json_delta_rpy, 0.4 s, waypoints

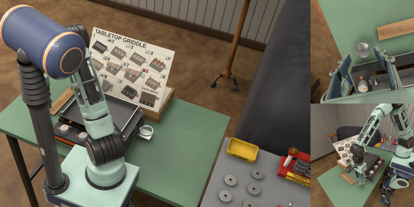R 264 433 111, 0 0 -100, 100 -4 0, 72. Base. Camera -592 -338 1241, 69 20 -70, 35 -93 8

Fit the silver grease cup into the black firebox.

{"arm": {"position": {"x": 1.2, "y": 0.3, "z": -48.5}, "rotation": {"roll": 0.2, "pitch": 0.0, "yaw": 0.0}}}
